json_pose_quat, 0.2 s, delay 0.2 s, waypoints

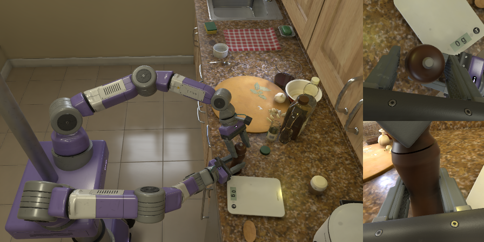R 697 105 979, 86 51 -9, 51 -86 0, 43. L 695 104 1060, 37 -45 -81, -78 -63 0, 65. Camera 439 -625 2072, 2 66 -75, 100 -3 0
{"right": {"position": [0.697, 0.105, 0.979], "rotation": [0.177, -0.711, -0.195, -0.651], "gripper": 0.043}, "left": {"position": [0.695, 0.104, 1.060], "rotation": [0.131, 0.860, -0.410, 0.275], "gripper": 0.065}}

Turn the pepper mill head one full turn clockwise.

{"right": {"position": [0.696, 0.105, 0.979], "rotation": [0.180, -0.711, -0.195, -0.651], "gripper": 0.031}, "left": {"position": [0.697, 0.104, 1.060], "rotation": [0.092, 0.908, -0.287, 0.291]}}
